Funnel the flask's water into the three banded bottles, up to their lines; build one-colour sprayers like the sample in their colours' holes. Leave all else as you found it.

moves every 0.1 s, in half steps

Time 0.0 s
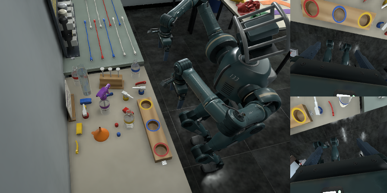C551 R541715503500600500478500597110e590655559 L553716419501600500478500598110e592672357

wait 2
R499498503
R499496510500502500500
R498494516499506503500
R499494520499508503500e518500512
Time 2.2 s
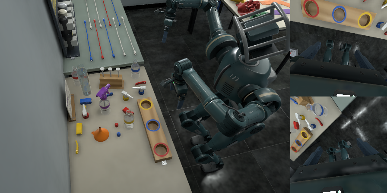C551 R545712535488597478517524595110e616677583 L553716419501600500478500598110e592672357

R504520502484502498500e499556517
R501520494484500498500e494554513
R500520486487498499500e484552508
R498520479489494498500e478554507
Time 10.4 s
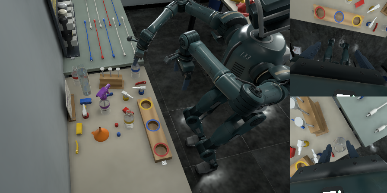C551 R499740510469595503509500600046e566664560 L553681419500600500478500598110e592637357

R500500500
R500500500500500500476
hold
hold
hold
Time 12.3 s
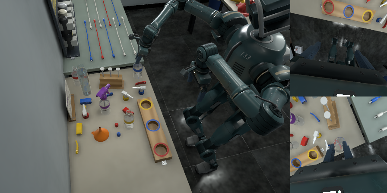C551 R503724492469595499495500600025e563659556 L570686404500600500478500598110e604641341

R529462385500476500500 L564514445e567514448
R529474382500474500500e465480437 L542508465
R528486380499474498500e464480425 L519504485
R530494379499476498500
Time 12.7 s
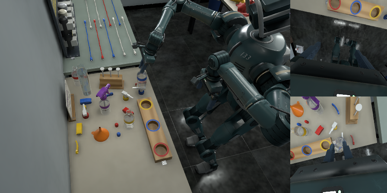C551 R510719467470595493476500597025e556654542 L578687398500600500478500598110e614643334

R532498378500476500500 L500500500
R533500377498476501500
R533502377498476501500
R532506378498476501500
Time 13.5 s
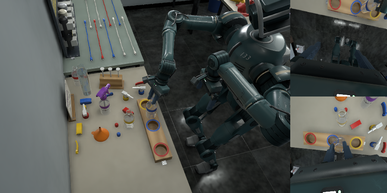C551 R525724416474595483444500583025e548658502 L578687398500600500478500598110e614643334

R519526425500484500500e509516434
R512516453500490500500e507510457
R506508479
hold
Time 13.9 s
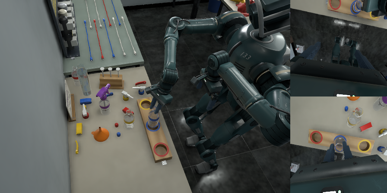C551 R527728407475595481438500579025e550661491 L578687398500600500478500598110e614643334

R500500500
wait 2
R502506499
R504514499498500501500
R504524499
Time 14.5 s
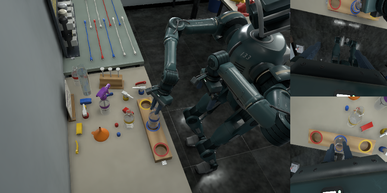C551 R528729407475595481438500579025e550662491 L578687398500600500478500598110e614643334

R503530501
R502536499
R500538500
R500534500
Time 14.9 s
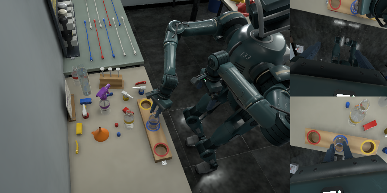C551 R528737407475595480438500579025e550666490 L578687398500600500478500598110e614643334

R500524500
R500512500
hold
hold
R501506502500500500520
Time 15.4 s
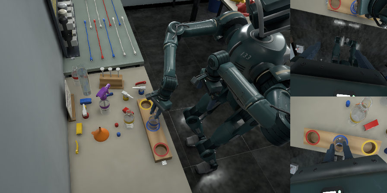C551 R528739407475595480438500579025e550667490 L578687398500600500478500598110e614643334

hold
hold
hold
L500500500
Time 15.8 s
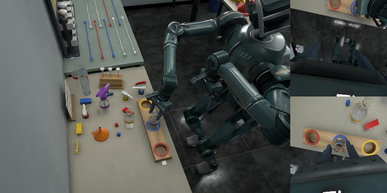C551 R528740407475595480438500579045e550667490 L578687398500600500478500598110e614643334

hold
R500496500
R501482502
R501464502
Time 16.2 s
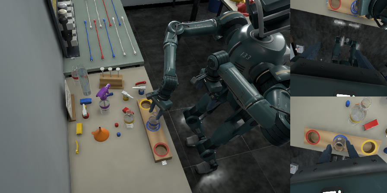C551 R528738407475595480438500579045e550667491 L578687398500600500478500598110e614643334

R489450505500506500500
R471444507500512500500
R433464511500524500500
R398488513502534499500
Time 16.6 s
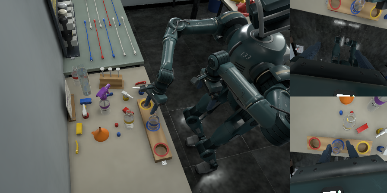C551 R518728409473595484449500586045e550662491 L578687398500600500478500598110e614643334

R385502512502538499500
R392504512500538500500
R420504510498528501500
R448502506500518500500
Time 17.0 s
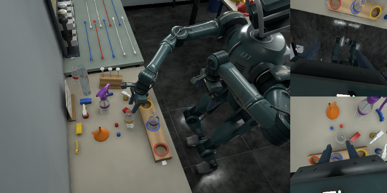C551 R498729411471595491471500596045e553667481 L578687398500600500478500598110e614643334

R475500502
hold
R500500500499500503500
hold
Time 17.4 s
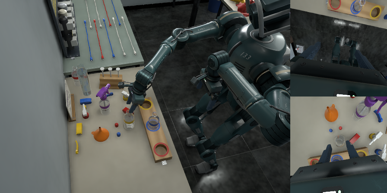C551 R496729411470595492473500596045e554668477 L578687398500600500478500598110e614643334

hold
hold
R494516499
R492532498
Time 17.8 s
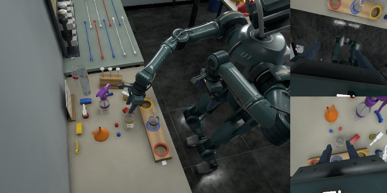C551 R495731411470595492473500596045e555669477 L578687398500600500478500598110e614643334

R491544497
R492544498500502500500
R494536499
R496524498500500500500
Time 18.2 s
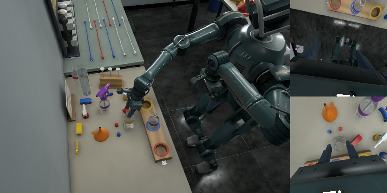C551 R494739410470595492474500597045e557675473 L578687398500600500478500598110e614643334

R499512498
hold
hold
R498500501500500500476
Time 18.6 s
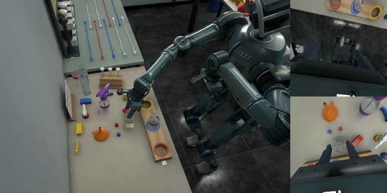C551 R494740410470595492474500596044e558676472 L578687398500600500478500598110e614643334

hold
hold
hold
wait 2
R502500499500500500495
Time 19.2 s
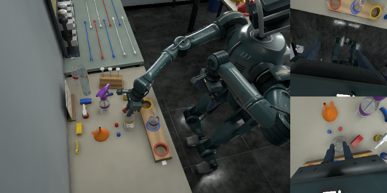C551 R494740410470595492474500596026e558676472 L578687398500600500478500598110e614643334

hold
R500500500
hold
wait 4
R501480502
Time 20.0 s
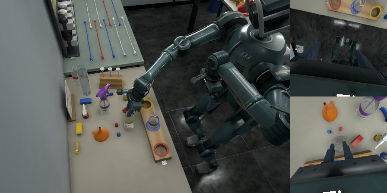C551 R494740410470595492474500596025e558676472 L578687398500600500478500598110e614643334

R502458503
R511448519
R526454535500498500500
R537462555500490500500
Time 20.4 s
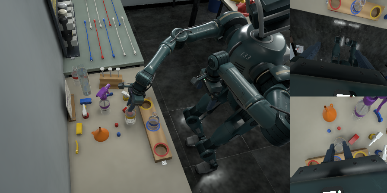C551 R496731414470595492473500596025e552668482 L578687397500600500478500598110e614643334

R550478568501480497500
R558492579501470497500
R564500585501464497500
R564500585501464497500
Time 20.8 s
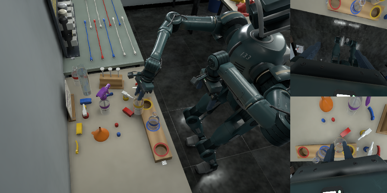C551 R508728430472595486454500589025e548662508 L578687398500600500478500598110e614643334

R561502580502466499500
R548502564500472500500
R527502533
R508502509502494499500
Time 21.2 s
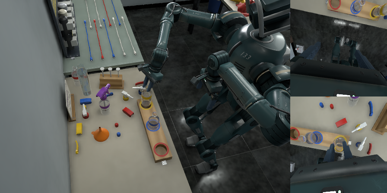C551 R518728443475595480439500579025e549660526 L578687398500600500478500598110e614643334

R500502500502498499500
hold
hold
hold
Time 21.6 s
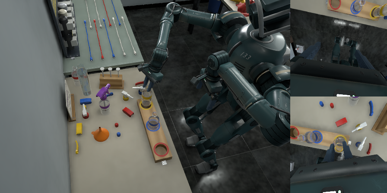C551 R518728443476595481438500578025e549660525 L578687398500600500478500598110e614643334

hold
R501506497
R502516499
R502524499
R500528500499500503500e498506494
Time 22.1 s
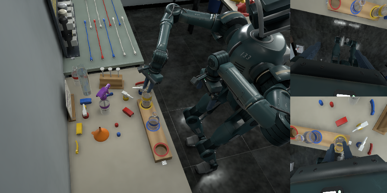C551 R518731443476595481438500578025e549662525 L578687398500600500478500598110e614643334

R499534498
R500536500
R500530500
R501522502
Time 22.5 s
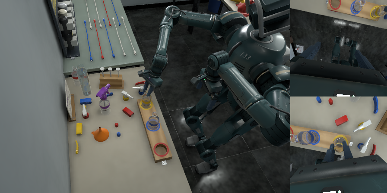C551 R518738443475595481438500579025e549664524 L578687398500600500478500598110e614643334

R500512500
hold
hold
hold
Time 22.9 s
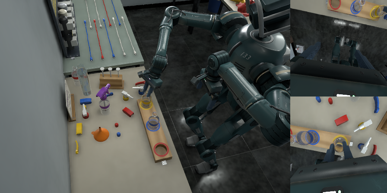C551 R518739443475595481438500579025e549665524 L578687398500600500478500598110e614643334

R500506500500500500520
hold
hold
hold
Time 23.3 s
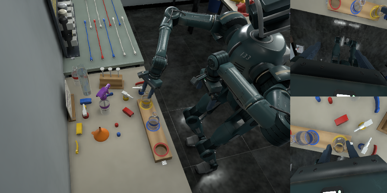C551 R518740443475595481438499579045e549665524 L578687398500600500478500598110e614643334

hold
hold
R501490502
R504470502
R503452505496508498500
